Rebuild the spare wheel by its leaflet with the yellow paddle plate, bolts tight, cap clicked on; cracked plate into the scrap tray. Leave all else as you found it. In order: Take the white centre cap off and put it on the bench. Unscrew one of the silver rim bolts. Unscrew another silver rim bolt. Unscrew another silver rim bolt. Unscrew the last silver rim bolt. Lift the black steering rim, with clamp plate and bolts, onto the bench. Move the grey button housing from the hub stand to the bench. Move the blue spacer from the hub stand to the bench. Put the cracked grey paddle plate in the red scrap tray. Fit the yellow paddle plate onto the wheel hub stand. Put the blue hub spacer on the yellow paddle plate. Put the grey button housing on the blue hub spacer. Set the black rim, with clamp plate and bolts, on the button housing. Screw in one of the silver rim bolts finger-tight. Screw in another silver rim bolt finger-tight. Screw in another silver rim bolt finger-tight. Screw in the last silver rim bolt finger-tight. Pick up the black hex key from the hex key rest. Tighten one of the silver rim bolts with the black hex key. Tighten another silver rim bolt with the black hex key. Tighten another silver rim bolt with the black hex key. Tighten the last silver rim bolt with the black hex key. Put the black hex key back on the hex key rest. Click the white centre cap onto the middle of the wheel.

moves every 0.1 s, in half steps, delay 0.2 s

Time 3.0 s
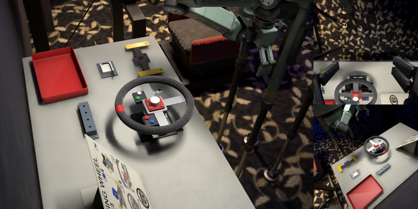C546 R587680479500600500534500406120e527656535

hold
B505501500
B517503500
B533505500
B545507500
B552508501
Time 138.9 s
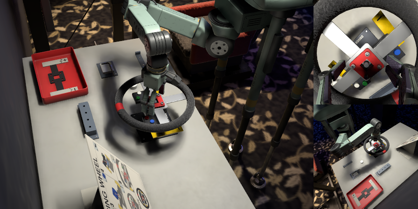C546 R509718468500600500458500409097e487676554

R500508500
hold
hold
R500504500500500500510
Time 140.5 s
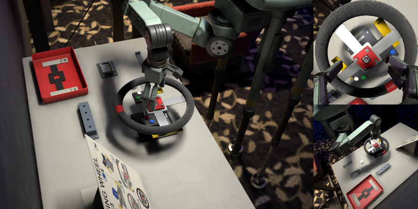C546 R509710467500600500473500404107e487674552

R510502488500404500460e501494486
R510502488500400500460e498502483
R510502488500402500460e501496483
R510502488500404500460e497506481
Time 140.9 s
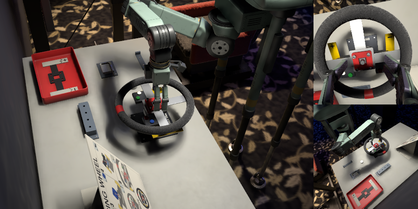C546 R511710465500600500537500407080e487673549

R509502489500420500460e498502486
R507502490500438500460e503490492
R504500496500466500465e504490499
hold
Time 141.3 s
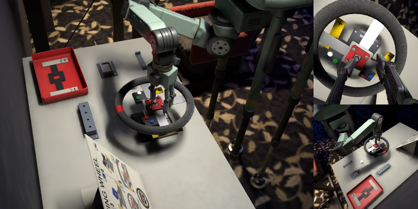C546 R513711462500600500586500449043e487672546

hold
hold
hold
R500518500
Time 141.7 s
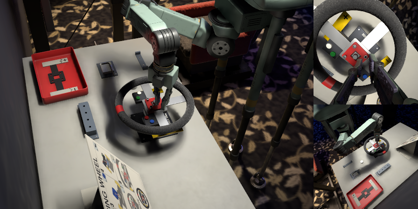C546 R514711462500600500590500457013e488672546

R500532500
R500522500
hold
hold
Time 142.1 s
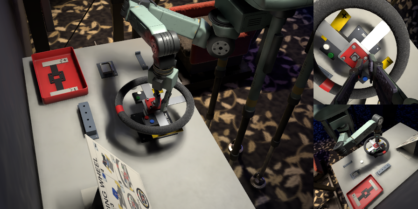C546 R514715462500600500590500457013e487674546

R507500496
R516500496
R523500514
R527500532500498500500
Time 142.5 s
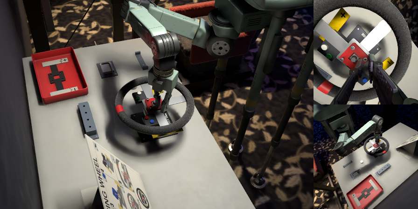C546 R514715462500600500590500457014e487673545

R514500530
R495500515
R481500488
R479500468
